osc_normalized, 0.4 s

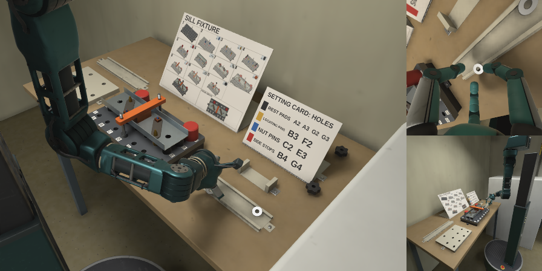R 347 -108 52, 40 23 -89, -78 -42 -46, 41, tips 0 -29 153, 25 14 152, -24 14 152. Base. Camera -32 -618 776, 43 62 -66, 83 -56 1

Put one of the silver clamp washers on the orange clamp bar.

[0.007, 0.002, 0.001, -0.043, 0.052, 0.045, 0.44, 0.000, 0.000, 0.000, 0.000, 0.000, 0.000, 0.000, 0.000, 0.000, 0.000, 0.000, 0.000]
